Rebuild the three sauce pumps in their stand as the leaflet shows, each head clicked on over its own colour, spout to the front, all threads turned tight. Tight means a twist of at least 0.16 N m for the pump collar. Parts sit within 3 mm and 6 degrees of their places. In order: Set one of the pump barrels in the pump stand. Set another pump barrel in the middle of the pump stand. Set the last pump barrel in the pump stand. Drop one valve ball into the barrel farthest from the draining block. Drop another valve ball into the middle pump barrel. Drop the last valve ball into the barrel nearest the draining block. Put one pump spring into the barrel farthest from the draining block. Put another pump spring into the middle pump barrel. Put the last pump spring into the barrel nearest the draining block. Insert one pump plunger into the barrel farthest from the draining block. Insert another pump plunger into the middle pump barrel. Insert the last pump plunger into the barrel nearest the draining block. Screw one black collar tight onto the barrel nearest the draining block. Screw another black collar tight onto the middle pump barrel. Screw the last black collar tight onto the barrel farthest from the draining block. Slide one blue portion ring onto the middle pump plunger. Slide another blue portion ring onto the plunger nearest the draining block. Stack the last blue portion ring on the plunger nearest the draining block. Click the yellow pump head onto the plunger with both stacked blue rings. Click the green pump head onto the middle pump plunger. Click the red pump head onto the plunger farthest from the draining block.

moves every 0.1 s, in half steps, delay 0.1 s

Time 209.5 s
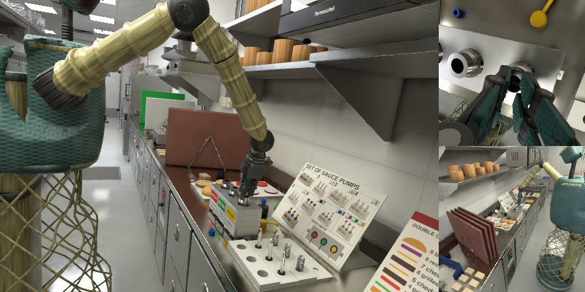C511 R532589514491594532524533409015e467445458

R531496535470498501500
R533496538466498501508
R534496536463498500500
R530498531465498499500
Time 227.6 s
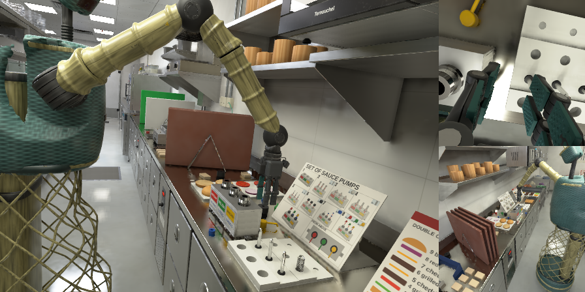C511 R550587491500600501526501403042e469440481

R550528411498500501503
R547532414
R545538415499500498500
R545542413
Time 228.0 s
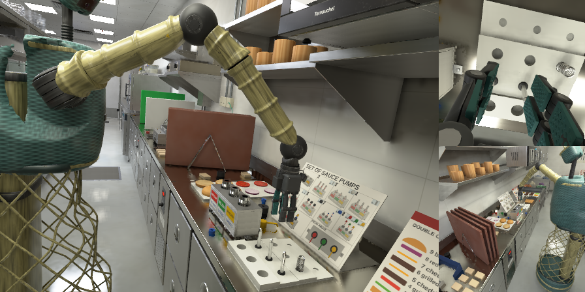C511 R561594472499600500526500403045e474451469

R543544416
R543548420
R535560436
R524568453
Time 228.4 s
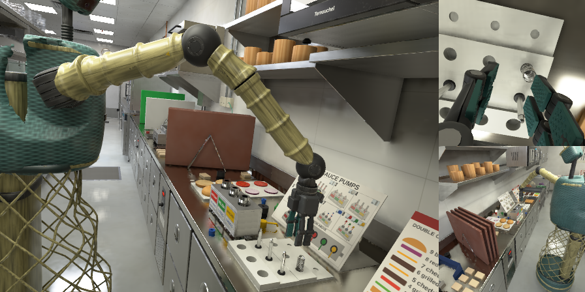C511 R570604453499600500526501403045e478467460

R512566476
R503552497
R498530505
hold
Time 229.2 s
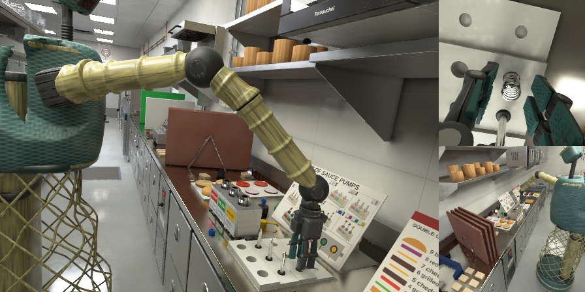C511 R572617449500600500526500403045e482482458

R499498503
hold
hold
R499498503
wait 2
R498500501
R498502501500500500465
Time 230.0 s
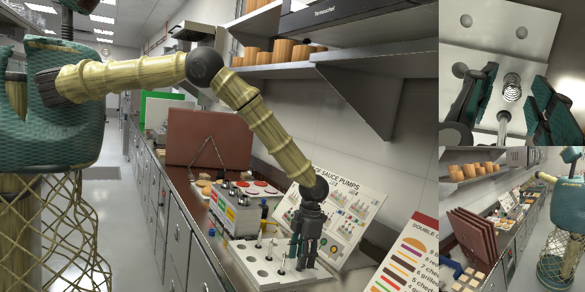C511 R573617449500600500526500403045e482482458

R498502501
hold
R498500501
hold
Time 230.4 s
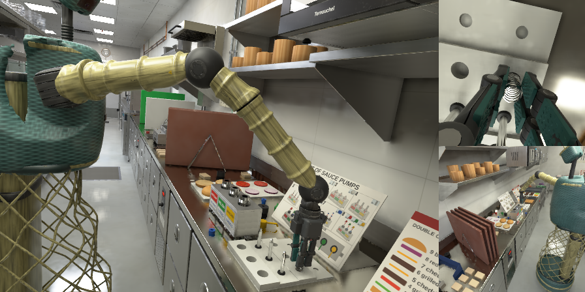C511 R572618449500600500526500403019e482482458

hold
R498468501
R497438503
R484420519
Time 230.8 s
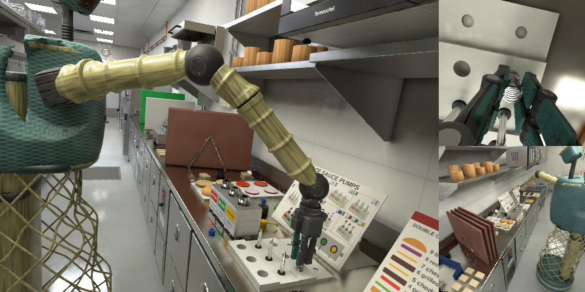C511 R573614449500600500526500403019e481480457

R466420538
R453428556
R445438566
R439446572e471416529
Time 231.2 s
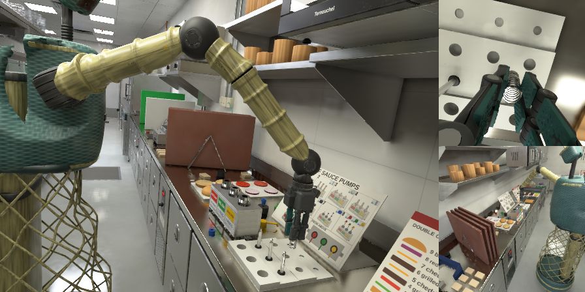C511 R565598458501600500526500403019e476462460

R438452577e472426533
R445456583e476434542
R454458588e479442549
R457460591e480448551
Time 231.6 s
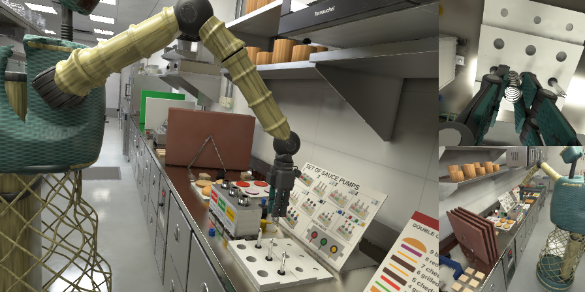C511 R553588474501600500526500403019e470445467

R457462591
R456460589
R454462590
R453466592
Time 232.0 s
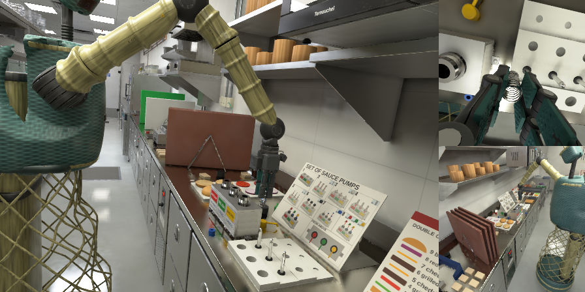C511 R543580493501600500526500403019e465434479

R453474592
R457488584
R462504571
R476520542
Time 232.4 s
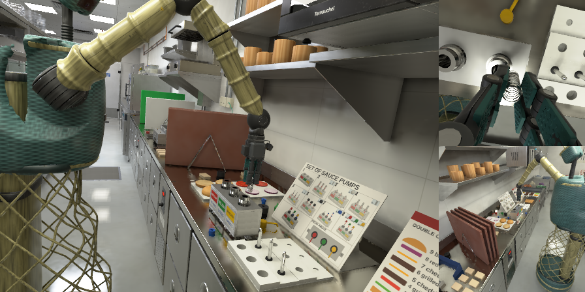C511 R534576512501600500526499403019e460426492

R493526514
R500518500
hold
hold
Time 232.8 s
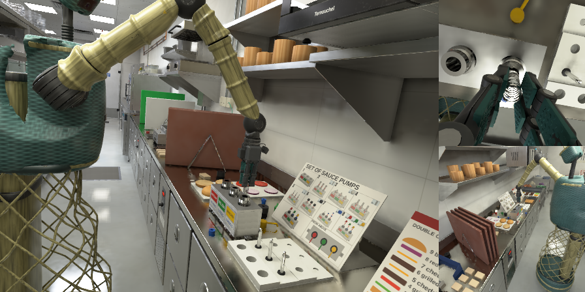C511 R532580516500600500526500403019e461427497

R499498503
R499500503
R500508500
R497512499
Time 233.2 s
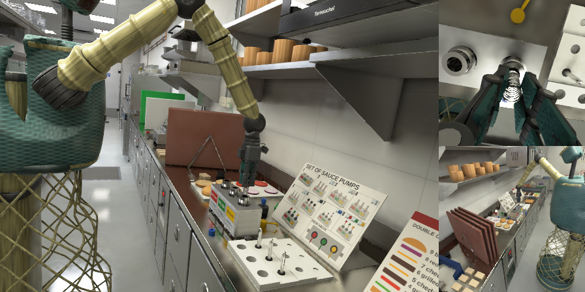C511 R532580516500600500526500403019e461427497

R497514499
R498512501
R498512501
R498512501
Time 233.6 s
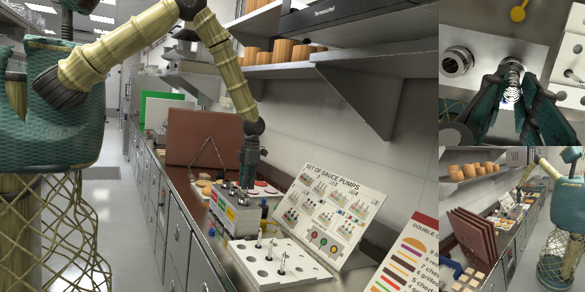C511 R532583516500600500526500403019e463429497

hold
hold
hold
hold
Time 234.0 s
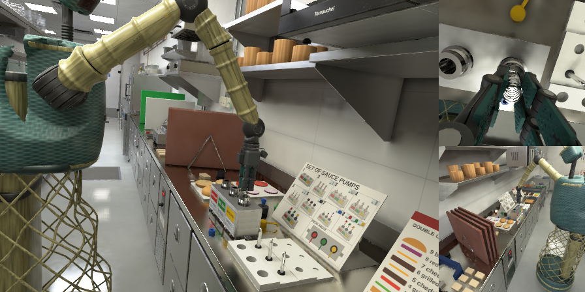C511 R531584516500600500526500403019e463430497

R501514502
R501528502
R500532500
R498524501500500500519
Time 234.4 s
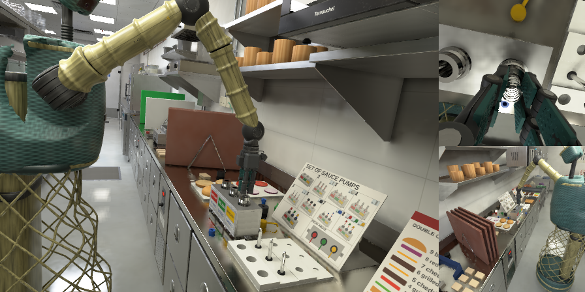C511 R532588516500600500526500403019e465432498

R498512501
hold
hold
hold
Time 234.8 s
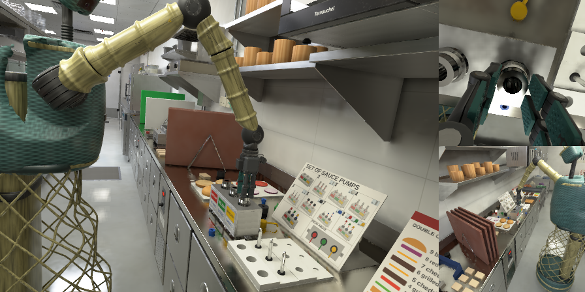C511 R531591516500600500526500403038e466434498

hold
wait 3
R499500498
hold
hold
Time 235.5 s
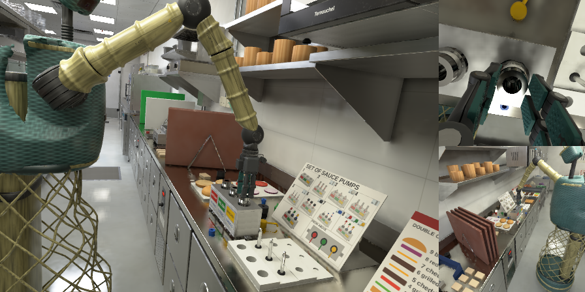C511 R531591516500600500526500403038e466434498

hold
R505478485
R511460463500500500497
R518470437
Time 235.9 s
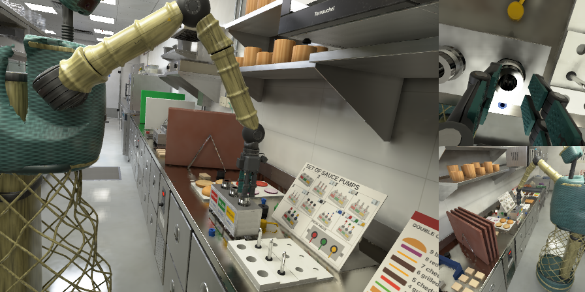C511 R532588513500600500526500403038e466433497

R524496415
R529516406
R528528409
R528536415
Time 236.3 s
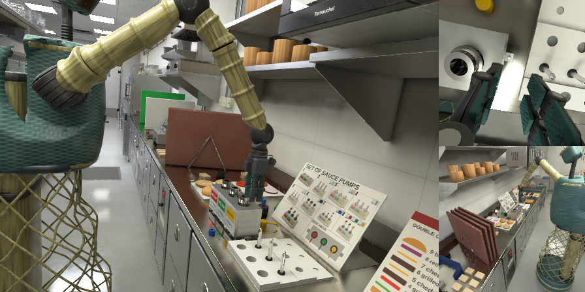C511 R538588495500600500526500403035e466434484

R527542422
R522558437
R516570459
R508572482
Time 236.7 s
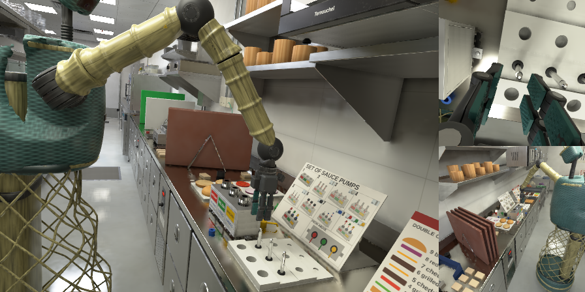C511 R543599480499600500526501403035e471444473

R501566497
R497556503e522544500
R497548503
R498526501
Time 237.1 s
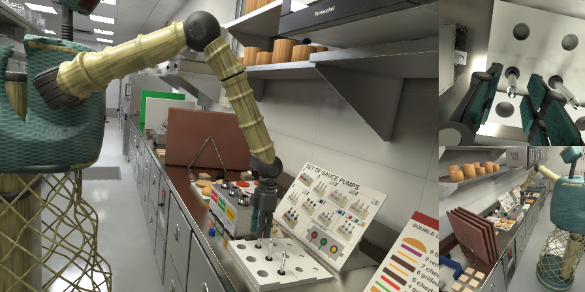C511 R544613478500600500526500403035e476455472

R500510500
hold
hold
hold
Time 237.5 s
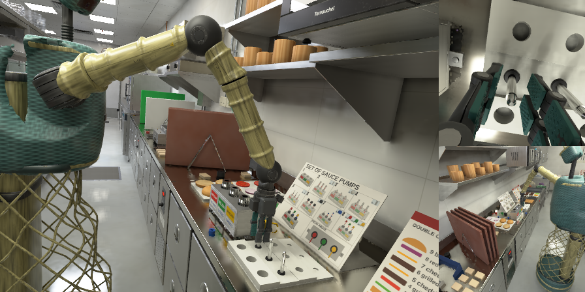C511 R544616478500600500526500403035e478458472

R498498501
R500500500
R501502502
R501504502
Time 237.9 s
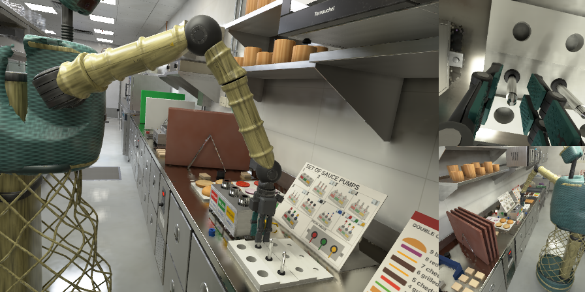C511 R544616478500600500526500403035e478458472

hold
hold
R498498501500500500465
hold
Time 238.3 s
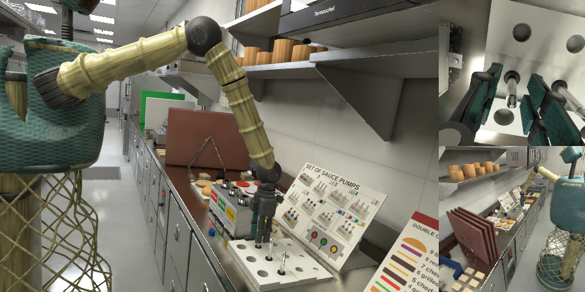C511 R544616478500600500526500403035e478459472

hold
hold
R500500500
hold
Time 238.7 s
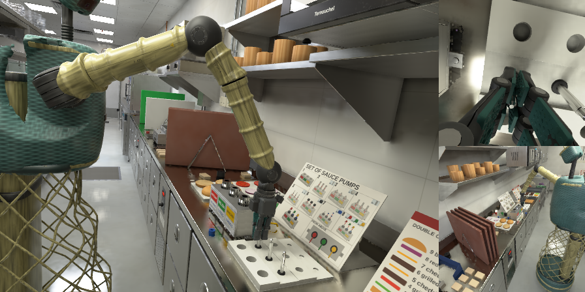C511 R544616478500600500526500403004e478459472

hold
hold
R498470501
R499440503
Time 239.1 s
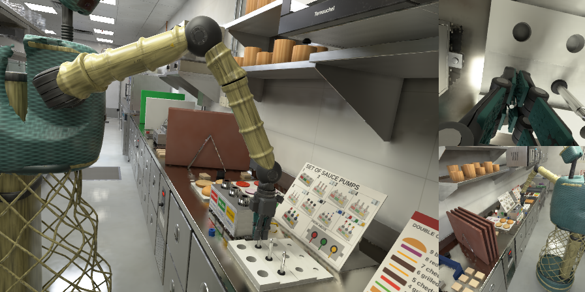C511 R544616478500600500526500403004e478459472

R494414517
R486408536
R484410556
R478420569
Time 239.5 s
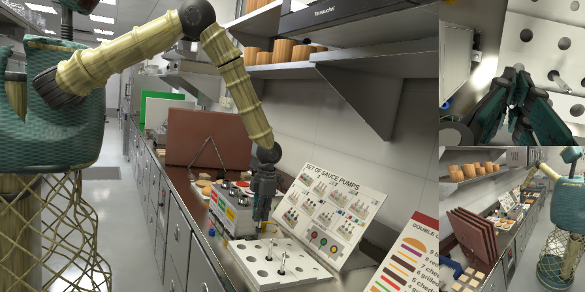C511 R542598483501600500526500403004e472446474

R472424576
R471428577
R466432581
R464438586
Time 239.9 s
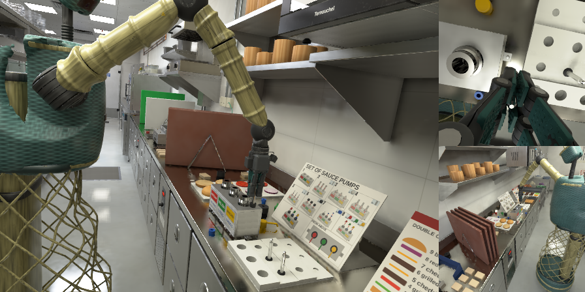C511 R536582499501600500526500403004e464432484

R461446591
R462456593
R463468595e474472554
R463478599e478480557
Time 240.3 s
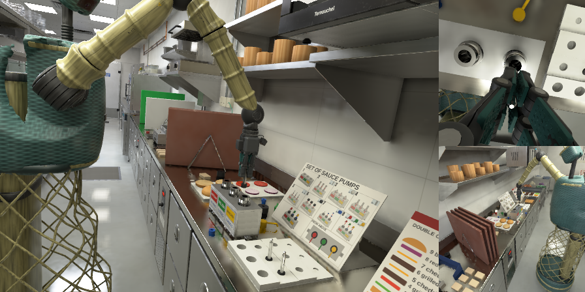C511 R528571519501600500526500403004e456421497

R466484602e480486562
R467490604
R466498607
R466508602
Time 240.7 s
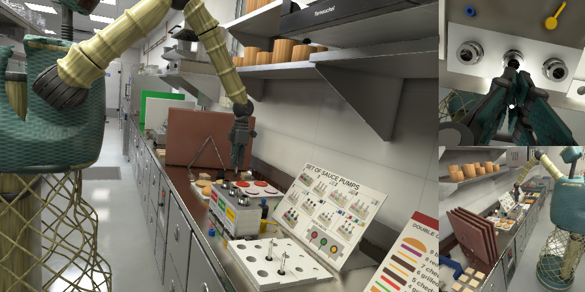C511 R521568541500600500526500403004e451417511

R472524591
R477536576
R486538545
R495532515
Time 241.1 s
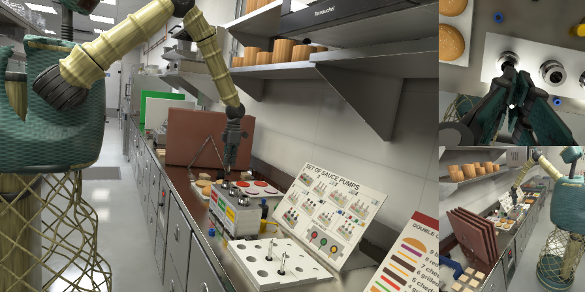C511 R515574560500600499526500403004e450420526

R500516500
hold
R499500498
hold
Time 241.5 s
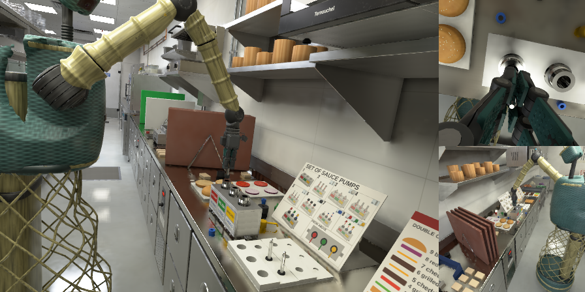C511 R515577560500600500526500403004e452423528

hold
hold
hold
hold
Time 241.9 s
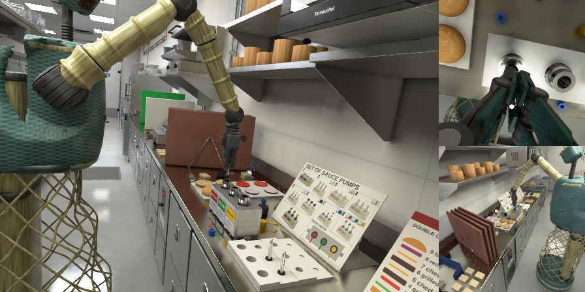C511 R515577560500600500526500403004e452423528

hold
R501510502
R503520501
R503524501
R501522502
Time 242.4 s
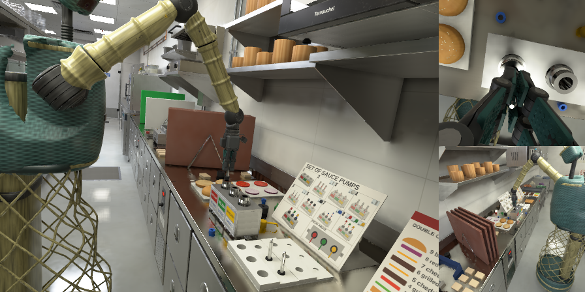C511 R515580560500600500526500403004e453425528

R498526501
R498532501
R500530500
R500522500500500500524
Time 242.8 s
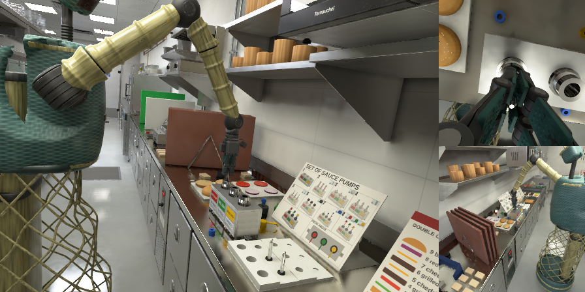C511 R515586560500600500526500403004e456428530

R498510501
hold
hold
hold
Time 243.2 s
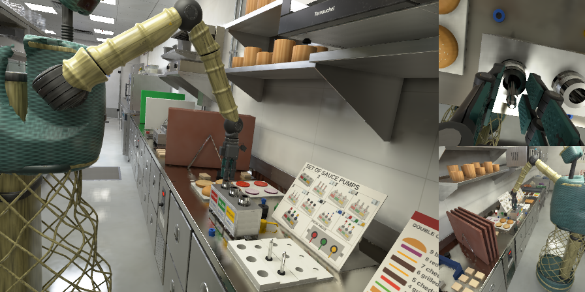C511 R515589560500600500526500403030e457430531

hold
R500466500
R500432496
R508424473
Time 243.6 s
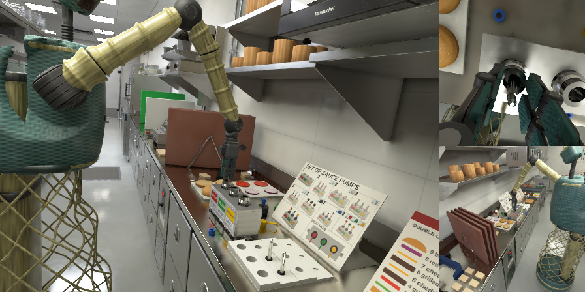C511 R516586560500600500526500403030e456429530

R521440444
R534468419
R540494406
R539506400
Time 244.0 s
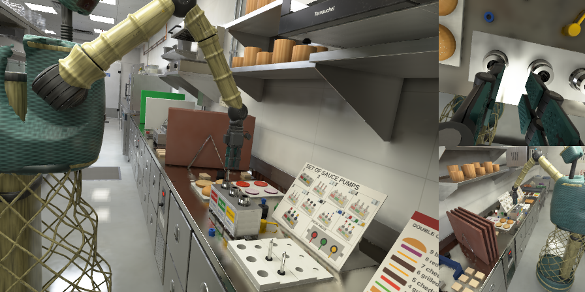C511 R519573550500600500526500403030e453421520

R536508401
R536510403
R536514401498500501503
R536518403
